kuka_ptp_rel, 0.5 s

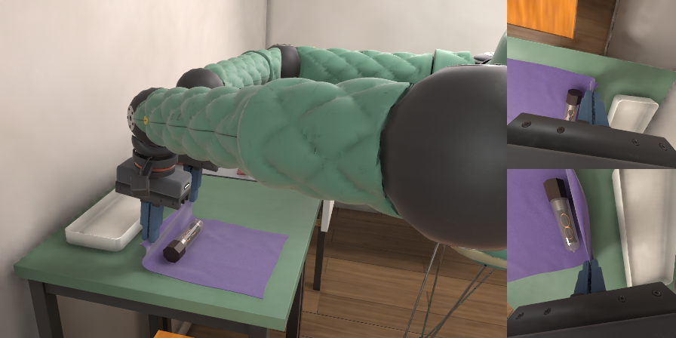R joints 90 0 -86 93 83 -94 0, 663 298 867, 12 0 -99, 99 3 12, 3. L joints -40 111 36 119 96 -72 -46, 661 455 866, 12 1 -99, 99 3 12, 2. Torso joints 487. Base. Camera 289 1052 1283, 28 -87 -40, -95 -32 2

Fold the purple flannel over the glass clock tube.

R: PTP_REL {A1 0.33, A2 -0.30, A3 -4.92, A4 11.44, A5 -11.59, A6 0.84, A7 11.94}
R: GRIP(5.7)
L: PTP_REL {A1 5.17, A2 -14.01, A3 -4.32, A4 12.91, A5 -18.87, A6 0.90, A7 6.80}
L: GRIP(0.1)
SET_base({forward 0.1, left 0.0, turn_left -0.01})
